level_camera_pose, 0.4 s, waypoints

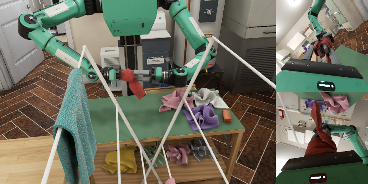R -30 501 964, 99 6 -12, 9 33 94, 12. L -25 498 961, -99 -6 12, 2 82 57, 55. Base. Camera 1531, -2 53 85, 100 4 0
R492625491599506488509533594012 L494624490401494512502582557055 B500500500

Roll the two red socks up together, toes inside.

R492626491599507489508533594013 L499624491401494512501582557077
